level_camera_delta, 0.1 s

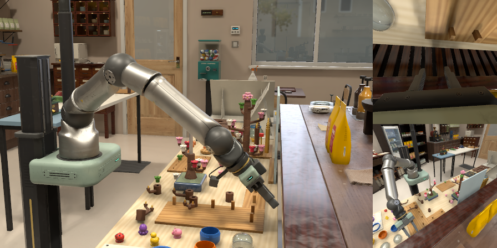R 236 433 1115, 67 75 1, -1 0 100, 44. Camera 526, 0 19 98, 100 0 0

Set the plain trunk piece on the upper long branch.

R497497510499493508500
